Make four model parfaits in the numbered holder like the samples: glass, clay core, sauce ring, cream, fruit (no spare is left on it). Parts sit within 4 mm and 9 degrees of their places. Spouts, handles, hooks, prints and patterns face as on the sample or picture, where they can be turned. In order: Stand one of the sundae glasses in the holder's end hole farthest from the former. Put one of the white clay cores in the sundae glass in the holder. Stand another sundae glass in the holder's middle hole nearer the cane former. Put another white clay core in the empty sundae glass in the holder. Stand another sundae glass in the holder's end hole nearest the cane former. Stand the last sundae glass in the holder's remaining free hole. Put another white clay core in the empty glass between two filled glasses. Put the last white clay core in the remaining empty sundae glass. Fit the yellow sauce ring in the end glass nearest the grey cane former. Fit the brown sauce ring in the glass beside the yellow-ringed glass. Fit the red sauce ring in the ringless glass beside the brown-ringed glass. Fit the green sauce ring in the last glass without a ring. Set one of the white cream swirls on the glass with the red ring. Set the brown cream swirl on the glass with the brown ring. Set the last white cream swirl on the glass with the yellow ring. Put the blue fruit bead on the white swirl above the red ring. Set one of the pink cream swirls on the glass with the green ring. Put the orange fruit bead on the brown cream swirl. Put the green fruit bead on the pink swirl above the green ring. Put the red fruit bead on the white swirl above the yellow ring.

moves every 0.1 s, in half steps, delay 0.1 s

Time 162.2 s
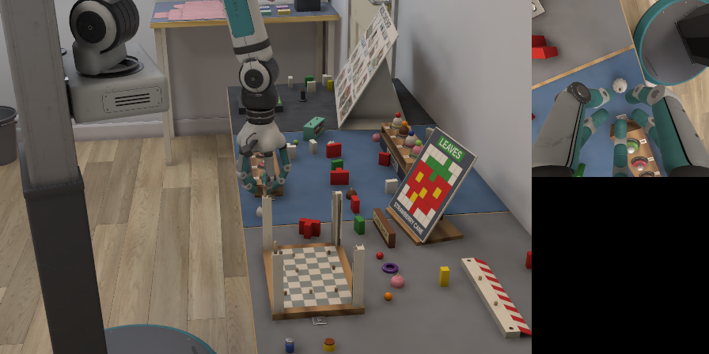C525 R494676612500600500467500594034t500474646i523492646m514520646r486520647l476492646e462518621

R497504488l499500500
R496502489
hold
hold
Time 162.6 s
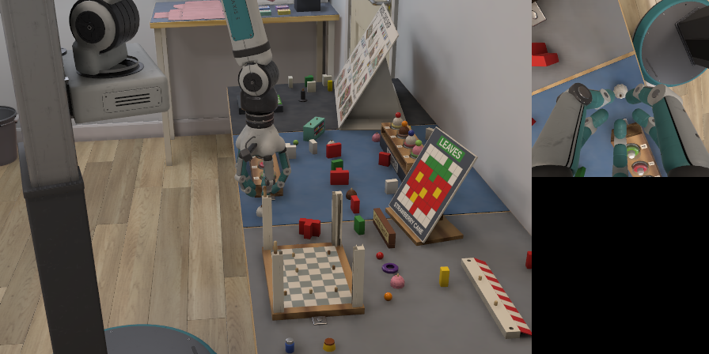C525 R493677609500600500467500594035t500475647i524492646m515520646r485520646l476492646e462518620

R500500500
hold
R500502500
R500518500
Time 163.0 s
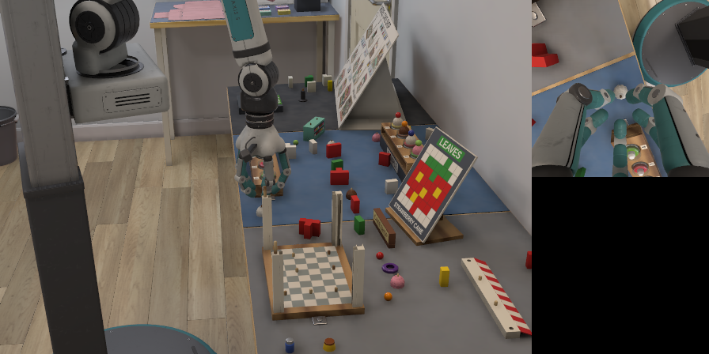C525 R494678610500600500467500594035t500475647i524492646m515520646r485520646l476492646e463518620

R498538500
R498548498
R500548498
R498536500
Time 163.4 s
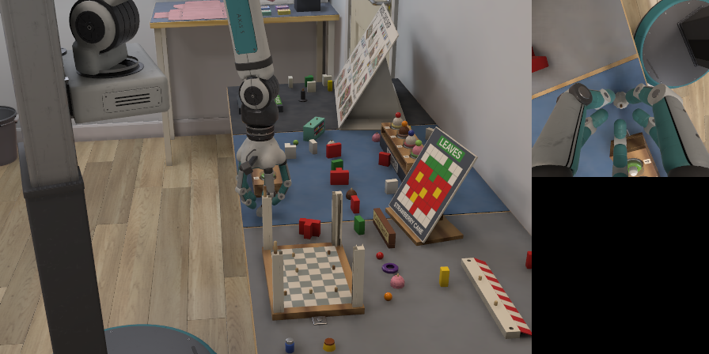C525 R494687609500600500467500594035t500475647i524492646m515520646r485520646l476492646e470525617

R498520500
R498508500
hold
hold
